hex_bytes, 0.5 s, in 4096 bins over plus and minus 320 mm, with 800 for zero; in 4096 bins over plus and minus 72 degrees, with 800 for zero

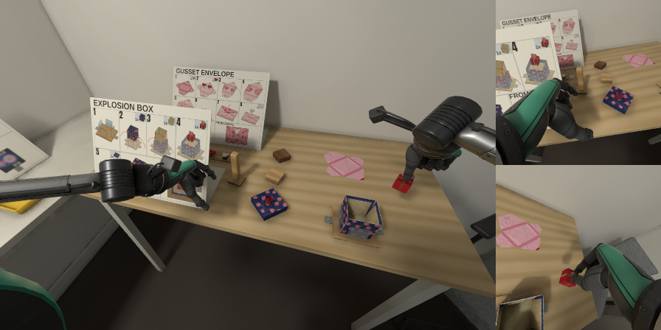R 386 359 352, 9 100 -1, 76 -6 65, 0, tips 15 39 125, 16 52 126, 6 44 69, -10 41 61, -22 40 55. L -113 403 349, 52 86 2, -9 8 -99, 56, tips 15 2 124, 15 -95 125, 6 -44 74, -10 -41 66, -21 -39 60. Base. Camera 526, -2 67 74, 100 3 0

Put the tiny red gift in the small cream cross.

8C35F08327D981757BFFF8008008008008008008008008008008008008008008008008008008008008006B8800800800800800800800800800800800800800800800800800800
